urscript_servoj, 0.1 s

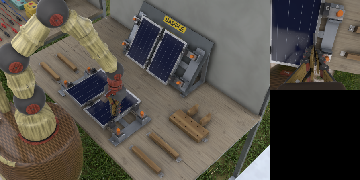R joints 17 -3 41 117 1 25 -34, 385 -107 131, -1 1 -100, 26 -97 -1, 3. Torso joints 312. Base. Camera -280 -1014 1475, 45 52 -73, 75 -66 0
servoj([0.3046, -0.0545, 0.7174, 2.0439, 0.0237, 0.4437, -0.5905])
rq_move(249)
set_torso([0.312])
set_base([0.000, 0.000, 0.0000])

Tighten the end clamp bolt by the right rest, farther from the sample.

servoj([0.3486, -0.0476, 0.7156, 2.0366, 0.0053, 0.4394, -0.1116])
rq_move(255)
set_base([0.000, 0.000, 0.0001])
